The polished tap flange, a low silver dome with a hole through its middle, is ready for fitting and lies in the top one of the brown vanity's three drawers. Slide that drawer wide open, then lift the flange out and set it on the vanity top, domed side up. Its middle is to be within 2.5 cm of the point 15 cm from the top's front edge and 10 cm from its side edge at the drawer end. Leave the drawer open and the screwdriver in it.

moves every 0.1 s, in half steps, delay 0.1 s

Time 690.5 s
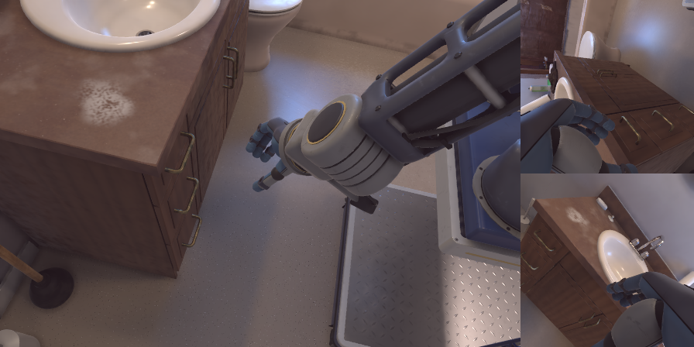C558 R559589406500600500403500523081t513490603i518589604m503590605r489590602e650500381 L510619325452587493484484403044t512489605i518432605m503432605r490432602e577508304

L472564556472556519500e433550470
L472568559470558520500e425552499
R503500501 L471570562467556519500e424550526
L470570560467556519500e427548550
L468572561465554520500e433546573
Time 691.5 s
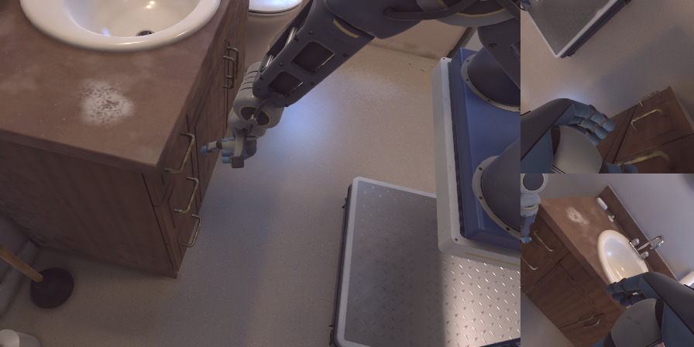C558 R559589406500600500403500523081t513490603i518589604m503590605r489590602e650500381 L491656356425565511434427480044t512489605i518432605m503432605r490432602e544534324

R502498499 L477548539475530516500
L480538532478524514500
L485526521483518511500
L491518515488512508500
L495508508495506503500
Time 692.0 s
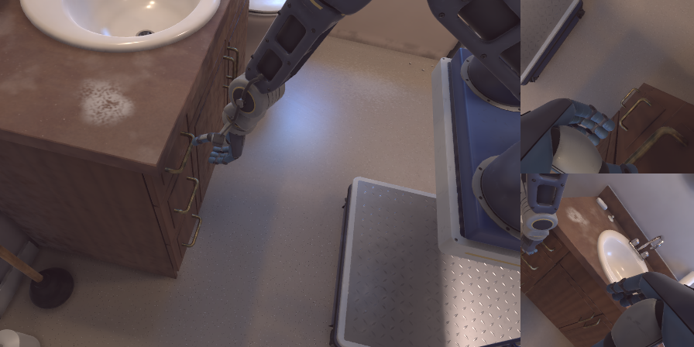C558 R559589406500600500403500523081t513490603i518589604m503590605r489590602e650500381 L486667365421558518443419511044t512489605i518432605m503432605r490432602e543545350

L499502503
hold
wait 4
L503496498
hold
hold
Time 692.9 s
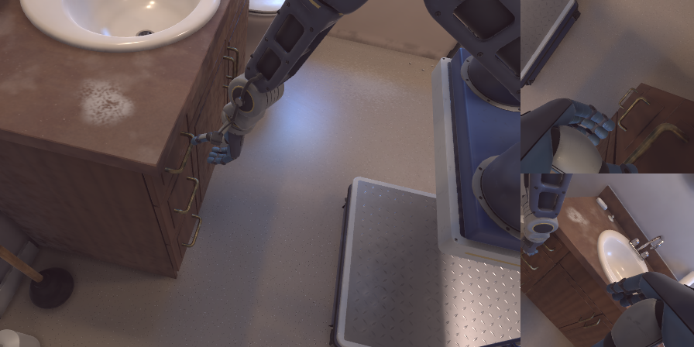C558 R559589406500600500403500523081t513490603i518589604m503590605r489590602e650500381 L485668366420558518444418513044t512489605i518432605m503432605r490432602e543547353

hold
L489506502t500494500i500505500m500505500r500505500
L477514505
L471520507i500505500r500505500
L469520508t500495500i500505500m500504500r500505500
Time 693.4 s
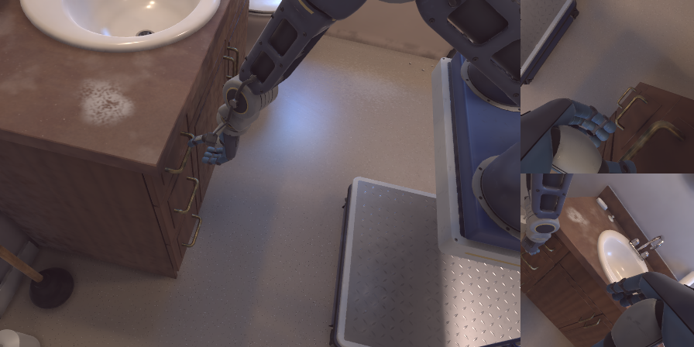C558 R559589406500600500403500523081t513490603i518589604m503590605r489590602e650500381 L482670367420558518444418513035t512484605i518437605m503436605r490436602e541549352

L471518507t500496500i500505500m500504501r500505500
L477516505t500496500i500505500m500504500r500505500
L484510505t500495500i500506500m500505500r500505500
L491506504t500495500i500506500m500505500r500505500
L496502501t500495500i500506500m500505500r500505500
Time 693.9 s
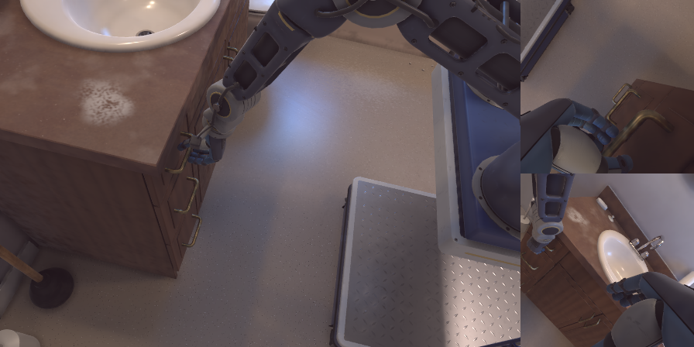C558 R559589406500600500403500523081t513490603i518589604m503590605r489590602e650500381 L476675369420558518444418513022t513478605i518445606m503442605r490444602e538556351

Lt500495500i500506500m500505500r500505500
Lt500495500i500506500m500505500r500506500
Lt500495500i500506500m500505500r500506500
Lt500495500i500506500m500505500r500506500
Lt500495500i500506500m500505500r500506500
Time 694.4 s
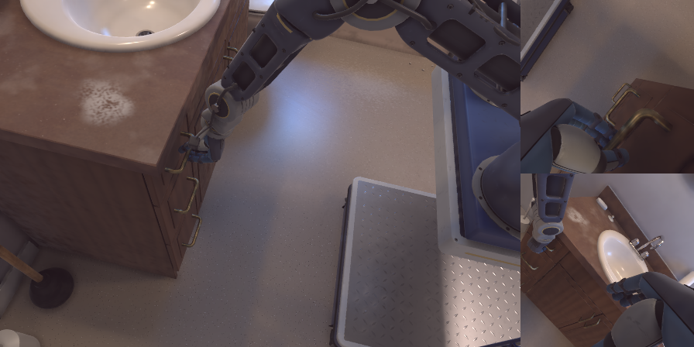C558 R559589406500600500403500523081t513490603i518589604m503590605r489590602e650500381 L475675368420558518444418513006t513471605i518454606m504450605r490452602e537557351

Lt500494500m500505500
Lt500499499i500503499m500505500r500500499
L500496500t501491497i499507498m500501499r500503499
Lt502481492i499512495m500503497r501504498
Lt503472487i498518492m500505496
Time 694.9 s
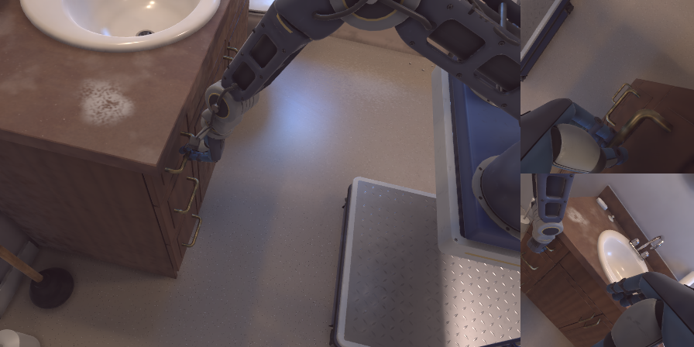C558 R559589406500600500403500523081t513490603i518589604m503590605r489590602e650500381 L475675368420558518444418513001t513469605i518456606m504456605r489455603e537557351

Lt503472486i498519491m500506497r501506497
L511496498
L523496495499500498500i498519491m501504498
L539496491499502496500
L552496488498502494500
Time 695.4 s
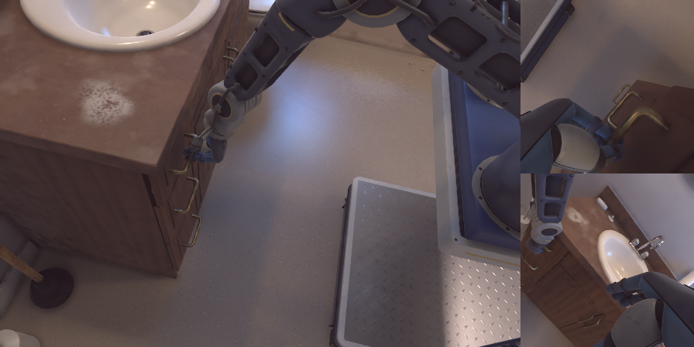C558 R559589406500600500403500523081t513490603i518589604m503590605r489590602e650500381 L478675368421558518443419513000t512465604i517456606m504458604r489456602e538556352

L562496486497500492500
L573496484498500489500
L585496480498500489500
L596496478497500488500
L602496477497500485500
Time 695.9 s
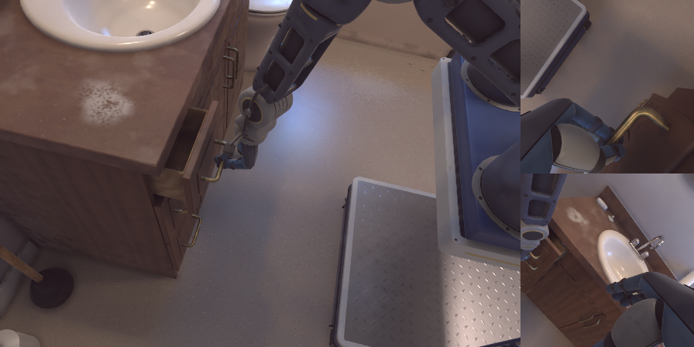C558 R559589406500600500403500523081t513490603i518589604m503590605r489590602e650500381 L496675364426565517437424515000t513465604i517456606m504458604r489456602e541550353

L602496477497500485500
L602496477497500485500
L603496478497500485500
L600496478497500488500t503476488i498520490
L596496478497500488500
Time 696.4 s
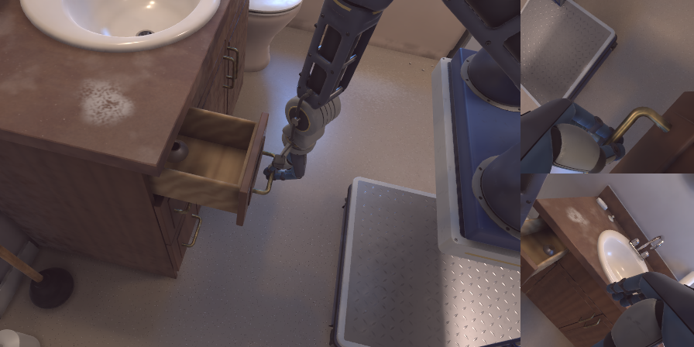C558 R559589406500600500403500523081t513490603i518589604m503590605r489590602e650500381 L523675357435575515427434517000t513465603i517456606m504458603r489456602e546543356

L588496481497502488500
L579496482497502488500
L571496485498500489500
L562496486499500491500
L553496487500500493500t503476488i497519491m500502499
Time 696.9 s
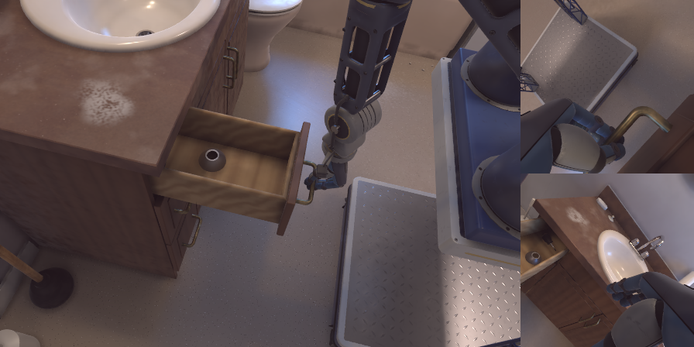C558 R559589406500600500403500523081t513490603i518589604m503590605r489590602e650500381 L544676352443581513421441518000t513465604i518457606m504459603r489457602e550542360

L544496490498500494500
L536496493
L527496494499500496500
L518496495
hold
